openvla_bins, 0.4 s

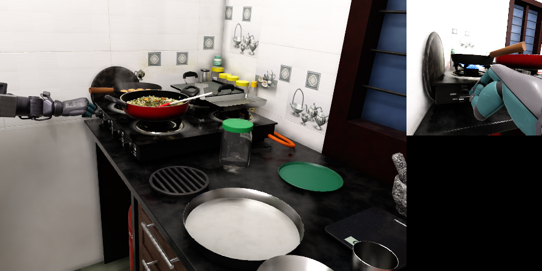R -472 -99 1384, 38 35 86, 87 -44 -21, 0, tips 22 45 80, 18 50 119, 6 36 87, -9 31 78, -19 32 71. Base. Camera 1319, 5 -93 -35

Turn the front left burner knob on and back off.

136 133 138 128 128 128 0 128 128 128 128 128 128 128 128 128 128 128 128 128 128 128 128 128 128
